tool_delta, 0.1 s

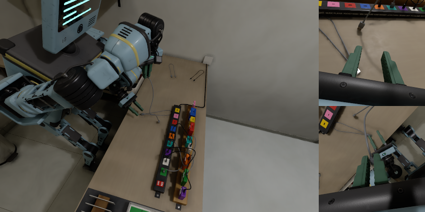R -22 400 554, -5 100 6, -78 0 -62, 9. L -60 706 591, 76 44 -48, -55 3 -84, 37. Base. Camera 767, 7 73 68, 100 -9 0

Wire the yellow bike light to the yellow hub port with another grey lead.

R500500500500500500491 L507492528506496510500
